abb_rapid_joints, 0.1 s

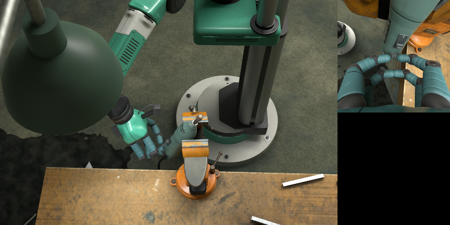R joints -60 56 55 34 76 -52, 252 606 23, -50 21 -84, -12 94 31, 12, tips 19 -13 130, 18 14 131, -18 5 130, -18 -5 129. Torso joints 683. Camera 154 1187 1180, 5 -52 -85, -100 -4 -3
MoveAbsJ [-60.1,56.1,55.0,33.9,76.1,-52.2], vmax, fine, tool0;
g_MoveTo 11.8;
Set_thumb [19.0,-13.5,130.3];
Set_index [18.4,14.3,131.1];
Set_middle [-18.4,4.5,129.5];
Set_ring [-18.4,-5.5,129.2];
Set_torso [682.7];

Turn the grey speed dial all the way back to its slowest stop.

MoveAbsJ [-61.7,59.9,45.7,28.5,83.6,-38.3], vmax, fine, tool0;
g_MoveTo 0.0;
Set_thumb [18.7,5.1,117.8];
Set_index [19.4,-16.4,103.3];
Set_middle [-18.4,-22.5,105.6];
Set_ring [-18.4,21.5,106.3];
